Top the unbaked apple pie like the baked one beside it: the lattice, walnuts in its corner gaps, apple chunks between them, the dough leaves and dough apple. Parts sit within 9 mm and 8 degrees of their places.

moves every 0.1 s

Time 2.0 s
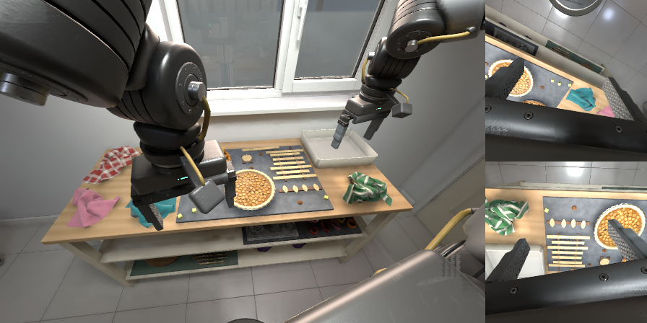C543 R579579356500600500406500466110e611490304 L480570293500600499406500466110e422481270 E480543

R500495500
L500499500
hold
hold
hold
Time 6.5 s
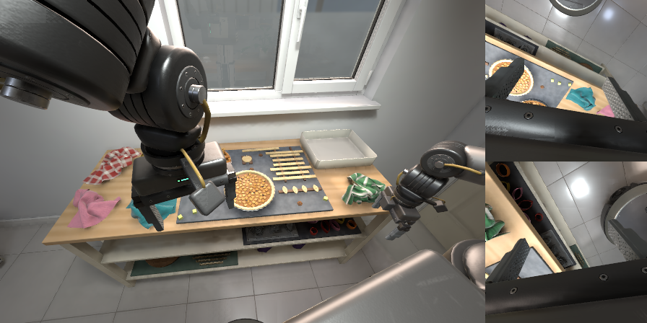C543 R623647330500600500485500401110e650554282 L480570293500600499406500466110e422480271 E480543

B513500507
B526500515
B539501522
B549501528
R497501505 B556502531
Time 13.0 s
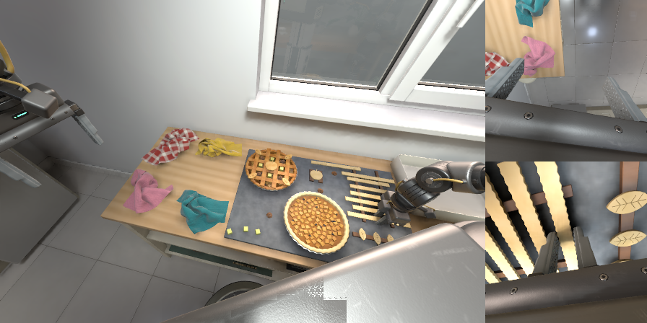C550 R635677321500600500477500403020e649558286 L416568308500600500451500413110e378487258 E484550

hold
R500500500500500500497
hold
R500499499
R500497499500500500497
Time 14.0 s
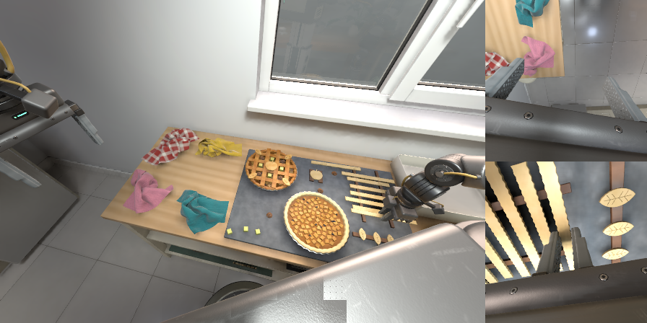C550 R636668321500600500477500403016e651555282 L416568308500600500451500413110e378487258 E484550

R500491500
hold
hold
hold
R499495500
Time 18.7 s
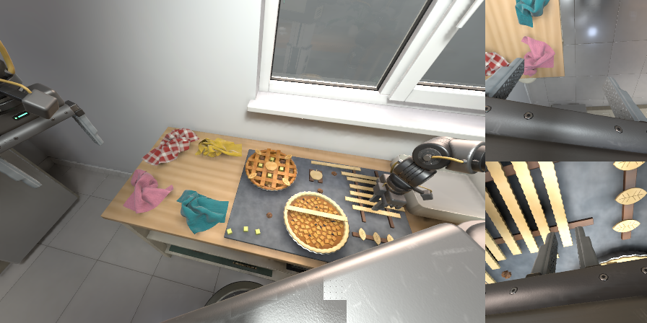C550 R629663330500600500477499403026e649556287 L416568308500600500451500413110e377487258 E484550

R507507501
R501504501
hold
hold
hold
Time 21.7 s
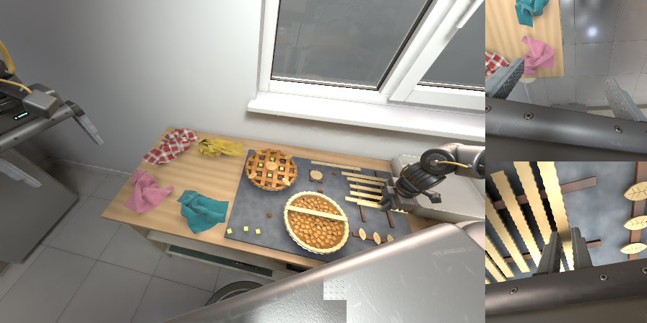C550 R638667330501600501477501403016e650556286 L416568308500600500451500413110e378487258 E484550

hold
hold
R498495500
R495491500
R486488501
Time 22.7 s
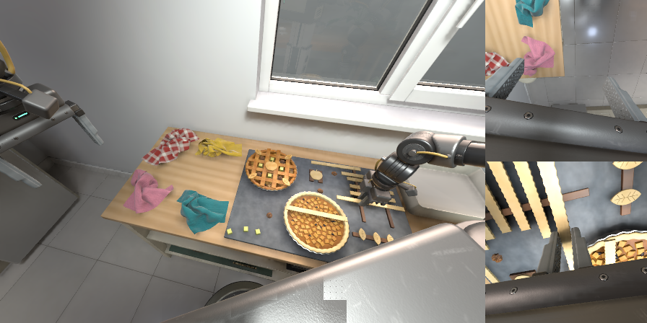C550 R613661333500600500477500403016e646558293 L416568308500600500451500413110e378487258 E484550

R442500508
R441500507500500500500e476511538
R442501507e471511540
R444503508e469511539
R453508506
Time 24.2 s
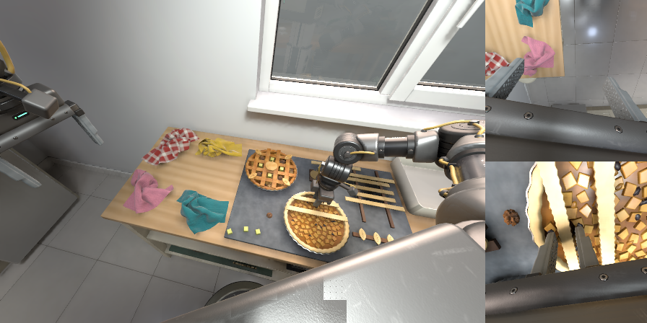C550 R576670339500600500477500403026e625570320 L416568308500600500451500413110e378487258 E484550

R501500500
hold
hold
hold
R500495499
R501490499
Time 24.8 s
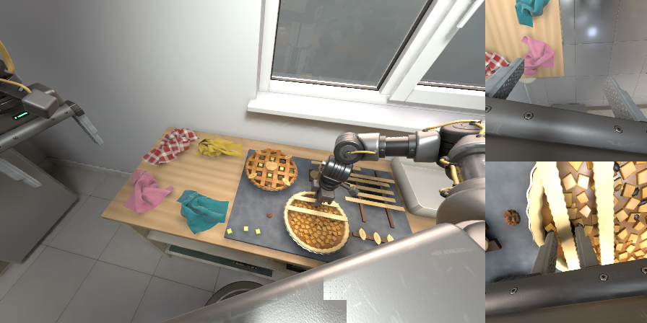C550 R576669338500600500477500403026e625570320 L416568308500600500451500413110e378487258 E484550

R507483500
R516480501
R533483500
R548489500
R558494500
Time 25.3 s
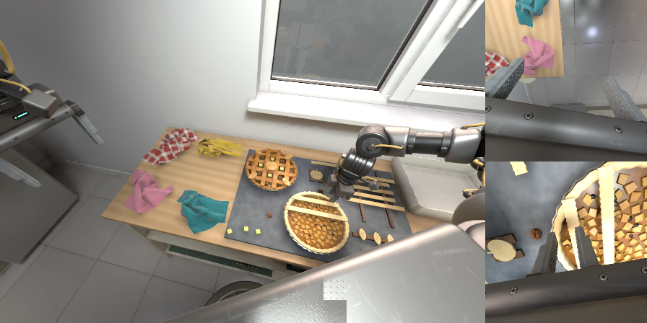C550 R592661339500600500477500403026e635564311 L416568308500600500451500413110e378487258 E484550

R560498501
R561500501
R560500501
R555501500
R551503501
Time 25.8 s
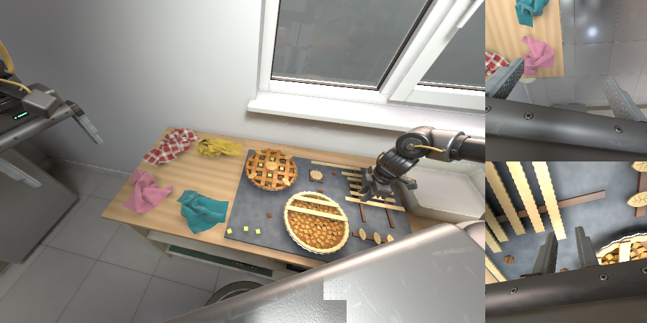C550 R623661339500600499477499403026e645559295 L416568308500600500451500413110e378487258 E484550

R541506501
R529508500
R516508500
R507507500
R502504500
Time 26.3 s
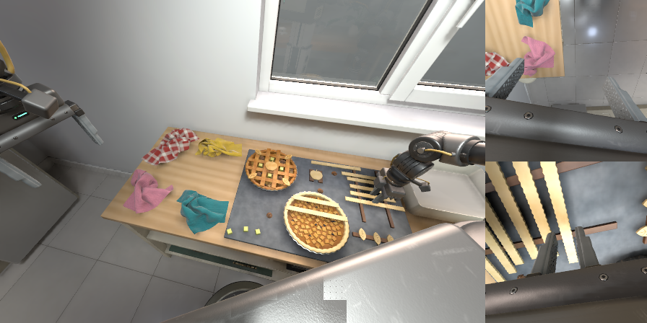C550 R634665339500600500477499403026e647558292 L416568308500600500451500413110e378487258 E484550

hold
hold
R505501499
R510503499
R514512499
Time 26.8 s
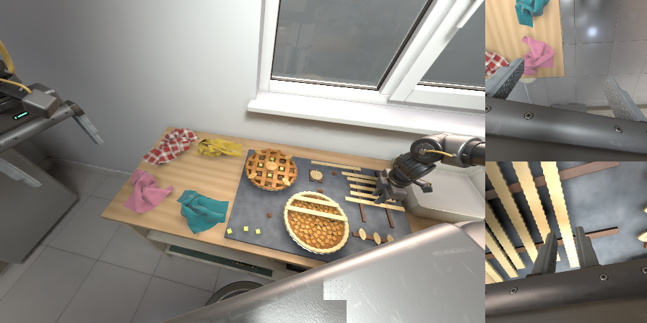C550 R636666339500600500477500403026e647559292 L416568308500600500451500413110e378487258 E484550

R514520499
R510521499501500500500
R503518500e496504508
R500513500
R499508501500500500497
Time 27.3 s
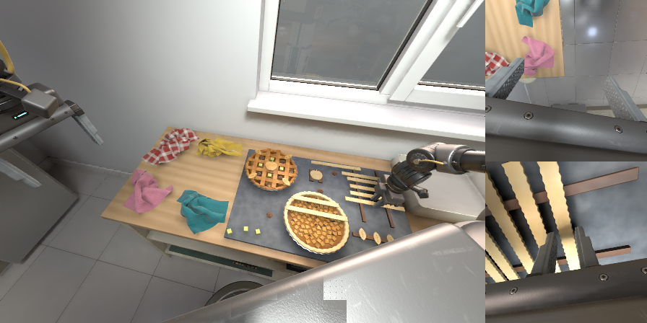C550 R640676338500600500477500403026e645561295 L416568308500600500451500413110e378487258 E484550

R500505499
R500503499
hold
hold
R500500500500500499497
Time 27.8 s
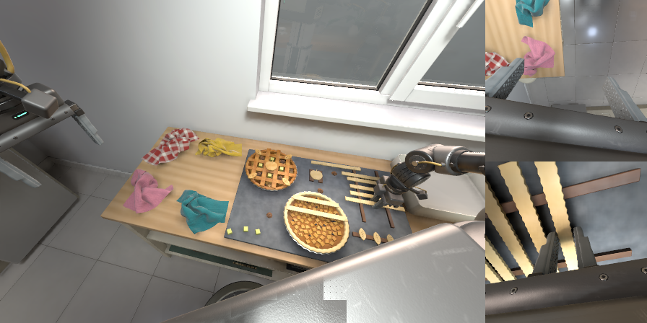C550 R640677338500600500477500403020e644562296 L416568308500600500451500413110e378487258 E484550

hold
R499500500500500500497
hold
hold
R500497500500500500497
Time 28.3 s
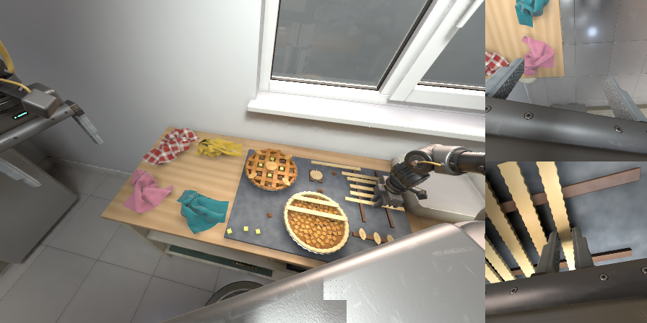C550 R640677338500600500477500403018e644562296 L416568308500600500451500413110e378487258 E484550

R500493500
R500485500
R500479500
R501478500500500500497
R500483500
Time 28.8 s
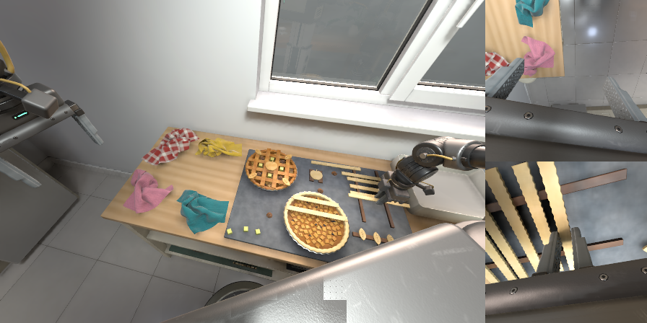C550 R640668338500600500477500403016e646559293 L416568308500600500451500413110e378487258 E484550

R500491500
hold
hold
hold
R498495499
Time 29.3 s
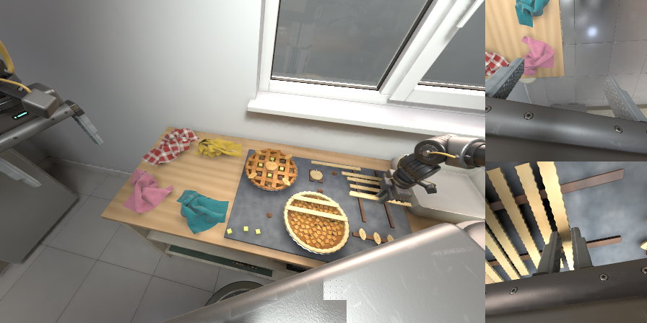C550 R640667338500600500477500403016e647558292 L416568308500600500451500413110e378487258 E484550

R494490497
R483486494
R470487489
R456491484
R445495481
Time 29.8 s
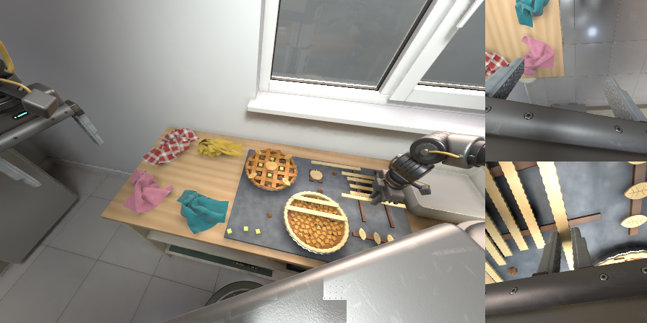C550 R625661333500600500477500403016e648556289 L416568308500600500451500413110e378487258 E484550

R441498479
R440500479
R440500478
R439500478e482511531
R439501478e476513538
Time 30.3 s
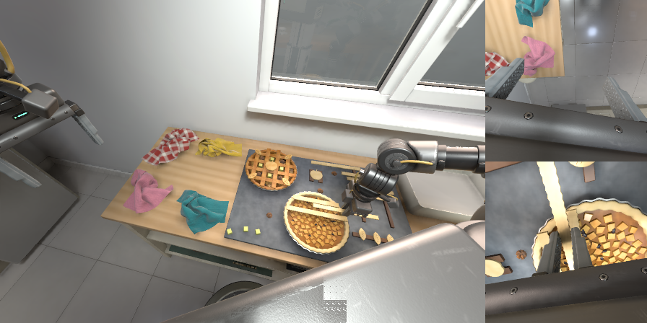C550 R593661322500600500477500403016e643561299 L416568308500600500451500413110e378487258 E484550

R441501480
R446505480
R455510484
R471515489
R486517495
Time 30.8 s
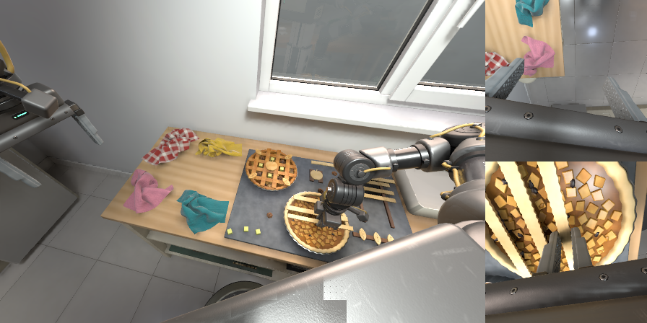C550 R571666314500600500477500403016e627571318 L416568308500600500451500413110e378487258 E484550

R496515498
R500510499
R500506500
R499503501500500500510
hold
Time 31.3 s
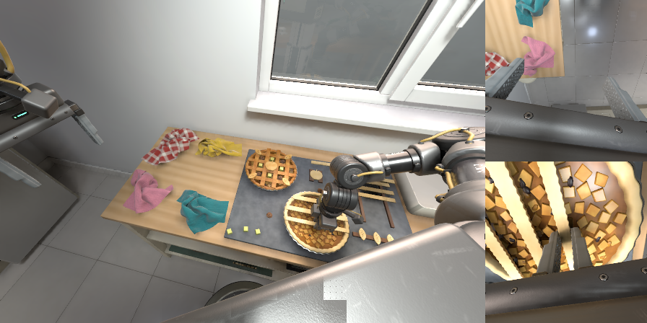C550 R570670314500600500477500403020e625574319 L416568308500600500451500413110e378487258 E484550

hold
hold
hold
hold
R500501499
hold
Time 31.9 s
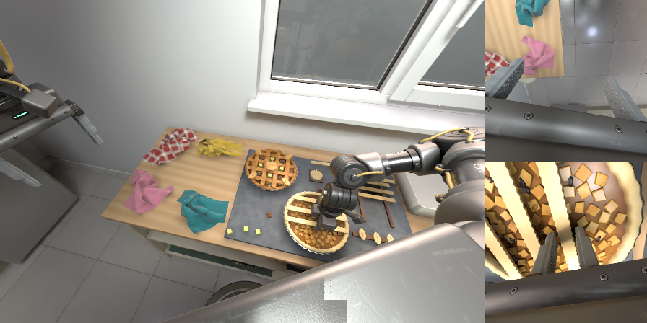C550 R570670314500600500477500403026e625574319 L416568308500600500451500413110e378487258 E484550

R500500500
R500499500
R500495500
R502490500
R507483504
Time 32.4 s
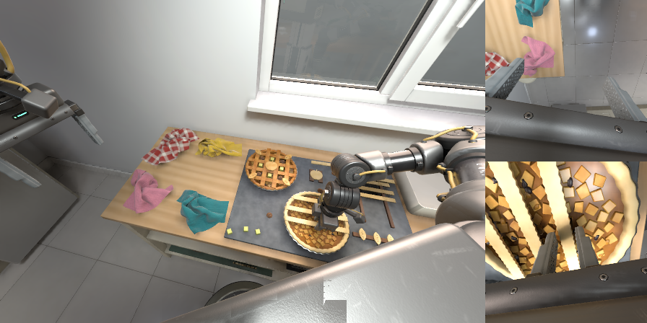C550 R571667314500600500477500403026e625573318 L416568308500600500451500413110e378487258 E484550

R516479509
R531483516
R544490523
R553495527
R555498528
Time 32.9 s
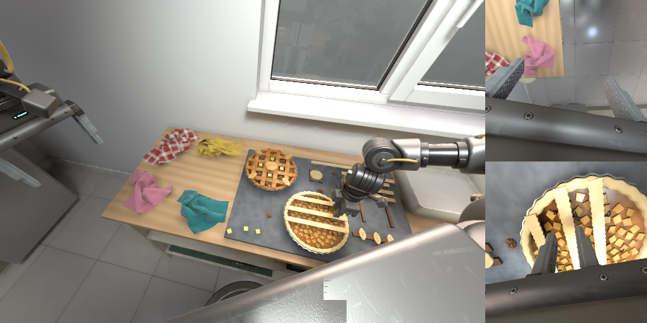C550 R591661325500600500477500403026e638563306 L416568308500600500451500413110e377487258 E484550

R555499529
R555500529
R555500529
R554500528
R552501527e502493498
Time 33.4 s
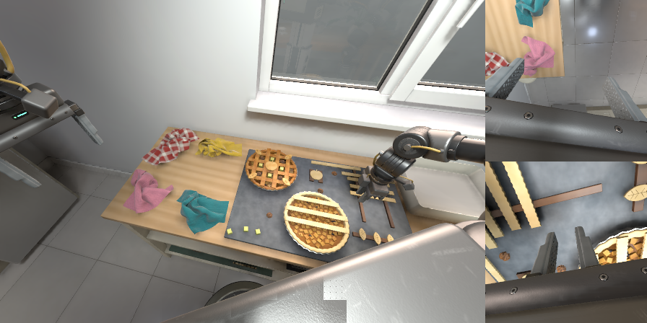C550 R620661340500600499477499403026e645559296 L416568308500600500451500413110e378487258 E484550

R548503524e499497501
R537505520e497501505
R527508514
R515508509
R506508503
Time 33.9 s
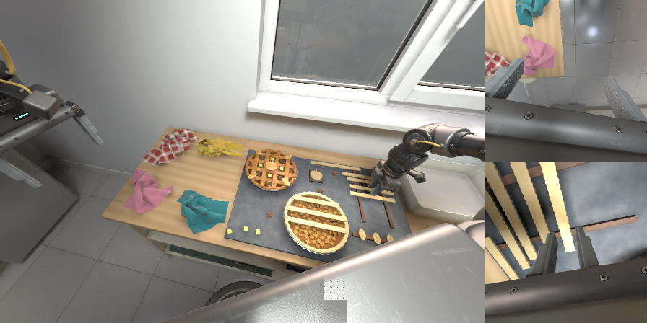C550 R635665347500600500477500403026e643560298 L416568308500600500451500413110e377487258 E484550

R502504501
R500501500
R500500500
hold
R501500500
R505501499
R510503499
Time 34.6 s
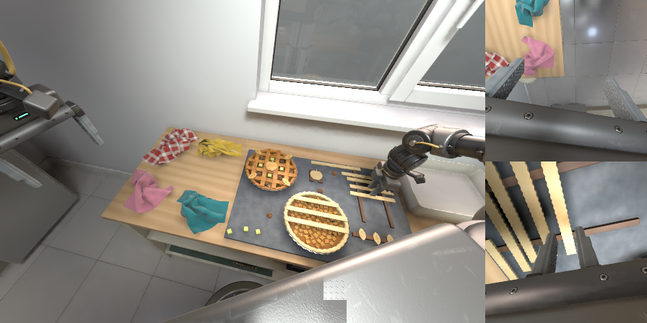C550 R636666347500600500477500403026e643560299 L416568308500600500451500413110e378487258 E484550

R515511498
R515520498
R510522499
R504518500
R501513500
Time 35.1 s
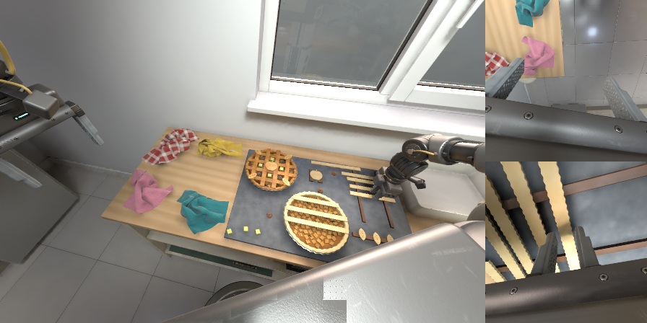C550 R641674347500600500477500403026e641564301 L416568308500600500451500413110e377487258 E484550

R500509500501500500497
R499505499
R500502499
R500501500
hold
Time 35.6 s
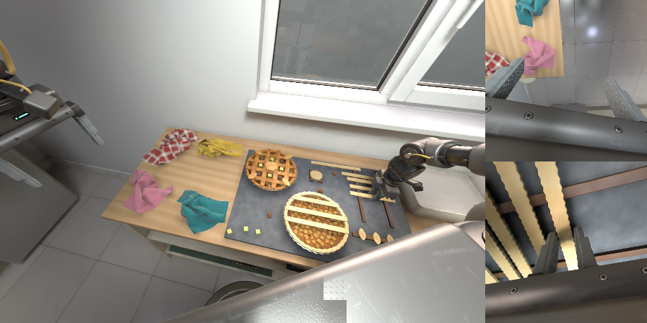C550 R642677347500600501477501403023e641565301 L416568308500600500451500413110e377487258 E484550

hold
R500500500500501500497
hold
R500500500500500500497
hold
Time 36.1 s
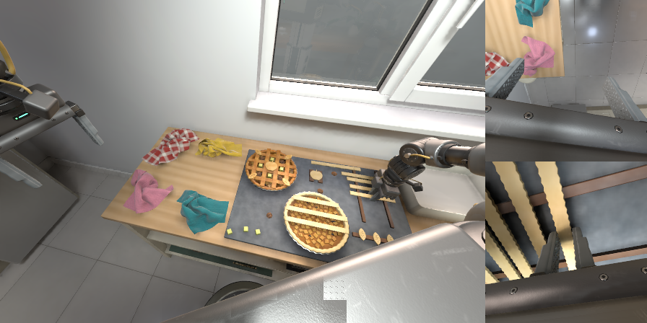C550 R642677347500600501476501403019e641565301 L416568308500600500451500413110e378487258 E484550

R500499500
R500497500500500500497
R500494500
R500486499
R500478499
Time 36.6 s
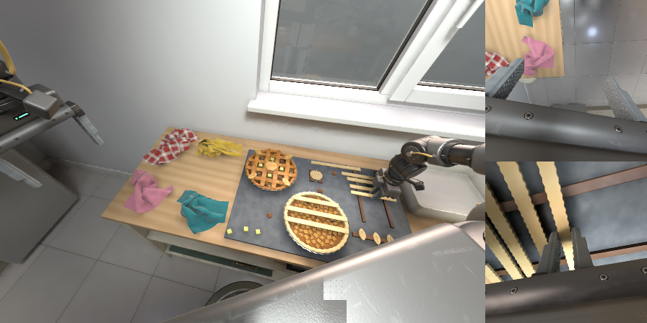C550 R642674347500600501476500403017e642564300 L416568308500600500451500413110e377487258 E484550

R500478500500500500497
R500483500
R499491500
hold
hold
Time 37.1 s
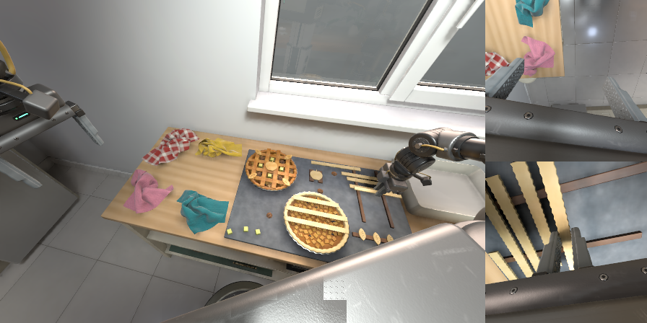C550 R642667347500600501477501403016e644561297 L416568308500600500451500413110e378487258 E484550

hold
R499495499
R495490496
R485486490
R473487483
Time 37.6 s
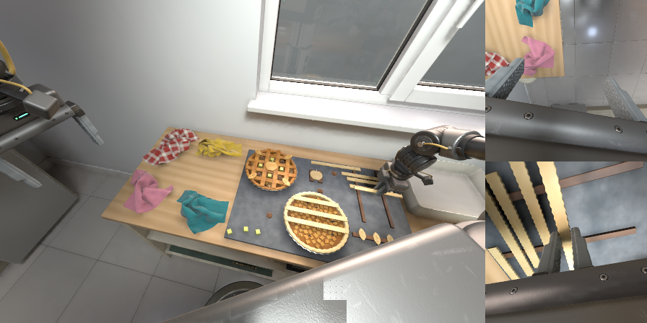C550 R639664345500600501476500403016e645559295 L416568308500600500451500413110e377487258 E484550

R460491475
R451495470
R446498467
R445500466
R446501466
